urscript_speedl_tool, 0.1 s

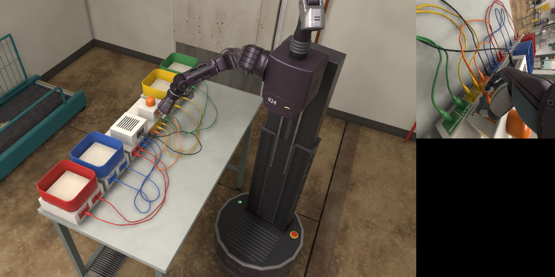R -174 1162 1342, -33 86 39, -41 24 -88, 8, tips 15 25 90, 15 53 91, 5 38 52, -9 37 47, -18 35 43. Base. Camera 1262, 3 70 71, 100 -4 0

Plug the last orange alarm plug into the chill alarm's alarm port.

speedl(in_tool([0.020, 0.001, -0.003, 0.01, 0.27, -0.02]), a=5)
rq_move(230)
set_thumb([0.000, 0.000, 0.000])
set_index([0.000, 0.000, 0.000])
set_middle([0.000, 0.000, 0.022])
set_ring([0.000, -0.010, 0.012])
set_little([-0.011, 0.010, 0.012])
set_base([0.000, 0.000, 0.00])
